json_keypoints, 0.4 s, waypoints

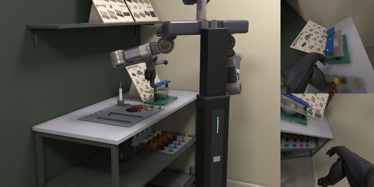R 354 -398 151, 0 0 -100, 100 0 0, 84, tips 15 -3 124, 23 96 125, 7 96 125, -10 40 66, -22 39 60. L 442 141 169, 1 0 -100, -94 34 0, 66, tips 15 -6 125, 24 -87 126, 6 -88 126, -10 -40 66, -21 -39 60. Base. Camera -1967 1197 644, 91 -36 -20, -37 -93 -1
{"right": {"points": [354.1, -397.7, 271.5, 302.2, -397.6, 151.5, 406.1, -397.8, 151.5], "thumb": [15.3, -2.5, 124.2], "index": [23.4, 96.5, 125.3], "middle": [6.6, 96.3, 125.2], "ring": [-10.0, 40.4, 65.6], "little": [-21.6, 38.7, 59.7]}, "left": {"points": [441.3, 140.3, 288.9, 401.4, 155.7, 168.8, 482.3, 126.0, 169.1], "thumb": [15.2, -6.1, 124.5], "index": [23.8, -87.0, 125.6], "middle": [6.1, -87.6, 125.8], "ring": [-9.6, -40.3, 65.9], "little": [-21.5, -38.8, 59.6]}, "base": [0.0, 0.0, 0.000]}

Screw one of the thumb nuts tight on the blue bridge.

{"right": {"points": [354.5, -397.6, 271.6, 302.5, -397.6, 151.6, 406.6, -397.8, 151.6], "thumb": [15.1, -3.1, 124.3], "index": [23.4, 97.1, 125.3], "middle": [6.5, 96.1, 125.3], "ring": [-10.1, 40.4, 65.6], "little": [-21.3, 38.6, 59.8]}, "left": {"points": [427.3, 154.0, 173.3, 388.8, 172.6, 53.1, 466.7, 135.0, 53.4], "thumb": [15.3, -6.6, 124.5], "middle": [6.1, -87.8, 125.8], "ring": [-9.6, -40.9, 65.9], "little": [-21.2, -38.9, 59.1]}, "base": [0.0, 0.2, 0.000]}
